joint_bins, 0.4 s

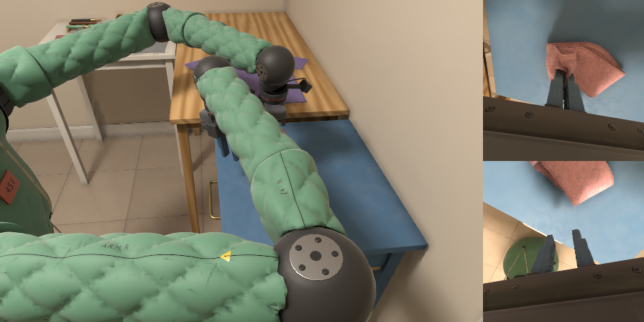R joints 100 33 -92 121 91 -94 57, 628 -29 864, 14 -10 -99, 50 -85 15, 28. L joints 96 27 -88 102 89 -98 57, 759 10 867, 8 12 -99, -28 -95 -14, 4. Torso joints 445. Base. Camera 403 -650 1401, 29 70 -65, 93 -37 1

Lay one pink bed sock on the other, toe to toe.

124 116 116 149 102 136 75 64 143 102 99 135 115 123 109 0 128 128 128 128
